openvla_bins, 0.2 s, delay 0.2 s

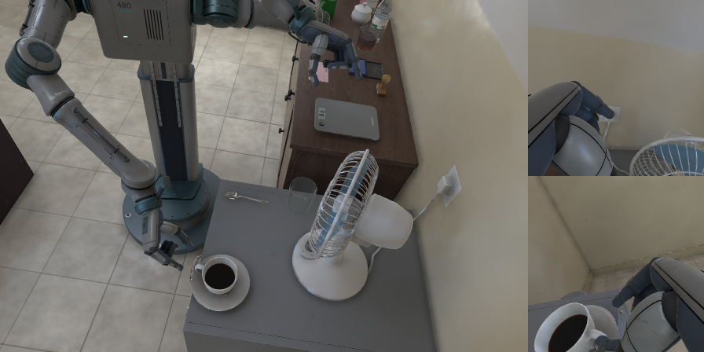R -194 195 884, 72 60 34, -35 74 -57, 20, tips 14 21 122, 15 75 123, 6 36 87, -9 32 78, -18 32 70. L 163 -216 805, 10 99 4, -99 10 -6, 53, tips 15 2 122, 16 -96 121, 6 -36 87, -9 -31 78, -19 -32 71. Camera 922, 11 -62 -77

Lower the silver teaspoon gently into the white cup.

115 113 122 128 128 128 55 128 128 128 128 128 128 128 128 128 128 128 128 128 128 128 113 138 115 137 149 141 78 128 122 121 129 134 121 128 128 128 128 128 128 128 128 128
